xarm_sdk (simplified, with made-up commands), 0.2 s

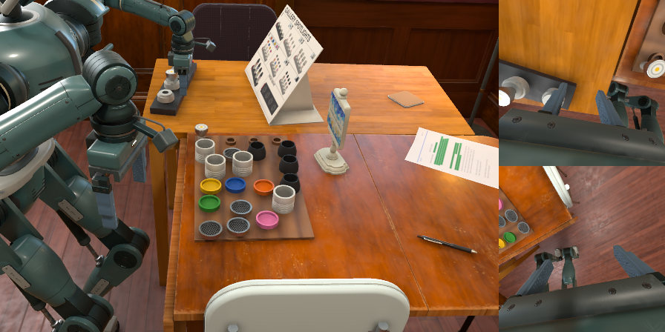R 400 -330 320, 1 0 -100, 0 -100 0, 110. L 242 464 109, 0 1 -100, 21 -98 -1, 53. Base. Camera 693 -911 838, -13 80 -58, 98 20 5
right.set_servo_cartesian([399.5, -330.3, 319.8, 180.0, -0.6, 0.0])
right.set_gripper_position(850)
left.set_servo_cartesian([242.1, 463.8, 109.3, -179.5, -0.3, 11.9])
left.set_gripper_position(410)
base.move(0.0, 0.0, 0.0)

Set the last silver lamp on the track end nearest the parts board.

right.set_servo_cartesian([399.5, -330.5, 319.1, 180.0, -0.6, 0.0])
left.set_servo_cartesian([272.8, 418.6, 100.3, -179.7, -0.3, 11.9])
base.move(-0.1, 0.0, 0.0)
